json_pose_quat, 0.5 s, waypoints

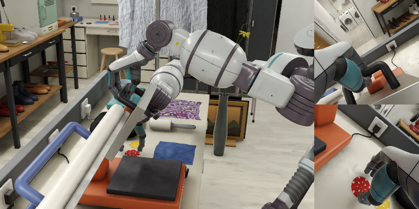R 726 -444 31, 0 -1 -100, 76 -65 0, 58, tips 21 19 153, 30 97 155, 6 98 154. L 876 -239 359, 4 -4 -100, -71 70 -5, 0, tips 22 -49 152, 29 -64 154, 7 -57 150. Camera 1458 750 794, -54 -75 -38, -81 58 2
{"right": {"position": [0.726, -0.444, 0.031], "rotation": [0.002, 0.907, 0.421, -0.003], "gripper": 0.058, "thumb": [0.021, 0.019, 0.153], "index": [0.030, 0.097, 0.155], "middle": [0.006, 0.098, 0.154]}, "left": {"position": [0.876, -0.239, 0.359], "rotation": [0.010, -0.386, 0.922, -0.023], "gripper": 0.000, "thumb": [0.022, -0.049, 0.152], "index": [0.029, -0.064, 0.154], "middle": [0.007, -0.057, 0.150]}}

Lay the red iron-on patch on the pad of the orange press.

{"right": {"position": [0.726, -0.444, 0.017], "rotation": [0.003, 0.906, 0.424, -0.005], "thumb": [0.021, 0.018, 0.153]}, "left": {"position": [0.877, -0.242, 0.368], "rotation": [0.011, -0.383, 0.923, -0.027], "thumb": [0.027, -0.082, 0.137], "index": [0.029, -0.040, 0.142], "middle": [0.007, -0.054, 0.149]}}
